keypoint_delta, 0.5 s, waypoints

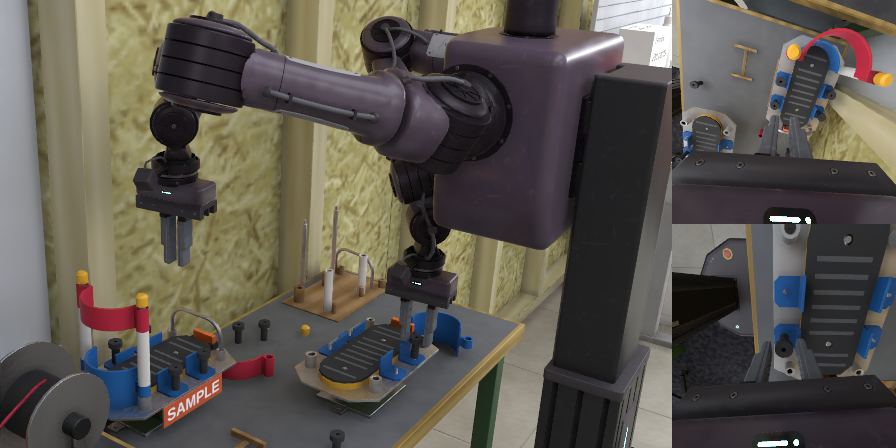R 173 653 1261, 0 100 0, -89 0 45, 31. L -213 482 1152, 0 100 0, -92 0 39, 13. Base. Camera 760, 2 34 94, 100 -5 0

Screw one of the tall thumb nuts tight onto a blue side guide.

R500500499493500558506500446 L500500500
